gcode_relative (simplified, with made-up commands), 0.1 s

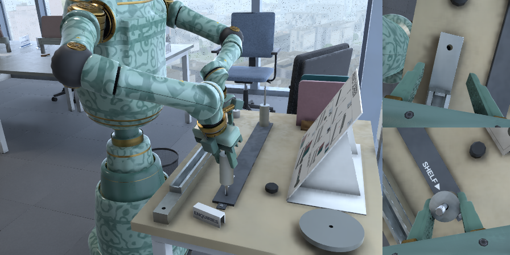R 500 -317 115, 12 40 -91, 95 -31 -1, 34. L 378 26 68, 0 30 -95, 100 1 0, 64. Base. Camera 743 -1126 559, -35 85 -38, 93 37 -4

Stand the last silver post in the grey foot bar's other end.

T1 G91 G1 X0.0 Y-0.1 Z-10.7 A0.0 B0.0 C0.0 S24.4
